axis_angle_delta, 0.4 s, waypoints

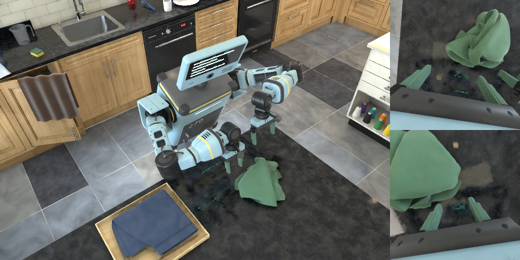R 451 -75 1040, 20 -1 -98, -1 -100 1, 62. L 435 123 1109, 20 0 -98, -2 -100 0, 110. Base. Camera 1164 -764 2229, -60 40 -69, 59 81 -4

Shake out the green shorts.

right position: 0.6 2.7 -4.1; rotation: 0.95 -0.15 0.27 0.2
left position: 0.0 0.0 0.0
base: 0.0 0.0 0.0
